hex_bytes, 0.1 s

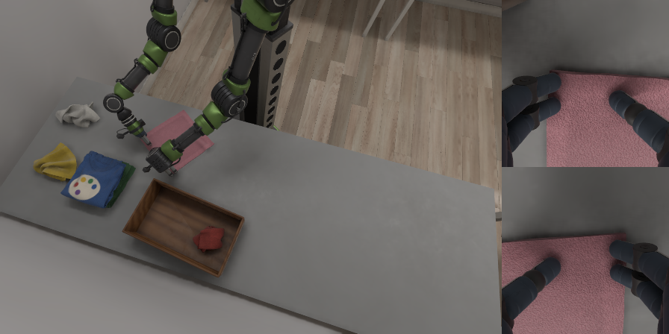R -509 1036 518, 0 100 0, -66 1 75, 42, tips 0 -30 146, 12 29 147, -12 29 147. L -380 1036 373, 0 100 0, -66 1 75, 41, tips 0 29 145, 12 -29 146, -12 -29 146. Base. Camera 1835, 1 94 34, 100 -1 0

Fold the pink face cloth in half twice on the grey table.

7FB7FD806800800800AB7800800800800800800800800800800800800800800800AB4800800800800800800800800800800800800
